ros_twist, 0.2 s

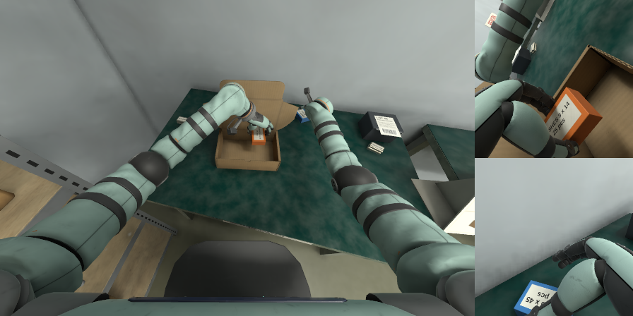R 759 -330 851, 69 28 -67, 34 -94 -5, 78, tips 13 -6 104, 18 85 106, 3 84 105. L 555 -80 891, 24 1 -97, 1 100 1, 45, tips 13 -11 105, 18 -68 106, 4 -68 105. Base. Head 0 49. Camera 142 -1 1345, 55 0 -84, 0 -100 0

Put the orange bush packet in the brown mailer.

right_twist: {linear: {x: -0.001, y: -0.003, z: -0.001}, angular: {x: 0.00, y: 0.00, z: 0.00}}
right_gripper: {position: 0.078}
right_thumb: {thumb_x: 0.000, thumb_y: 0.000, thumb_z: 0.000}
right_index: {index_x: 0.000, index_y: 0.000, index_z: 0.000}
right_middle: {middle_x: 0.000, middle_y: 0.000, middle_z: 0.000}
left_twist: {linear: {x: 0.006, y: -0.052, z: -0.130}, angular: {x: 0.01, y: 0.02, z: -0.15}}
left_gripper: {position: 0.030}
left_thumb: {thumb_x: 0.000, thumb_y: 0.000, thumb_z: 0.000}
left_index: {index_x: 0.000, index_y: 0.000, index_z: 0.000}
left_middle: {middle_x: 0.000, middle_y: 0.000, middle_z: 0.000}
cmd_vel: {linear: {x: 0.000, y: 0.000}, angular: {z: 0.00}}
head: {pan: 0.00, tilt: 0.00}
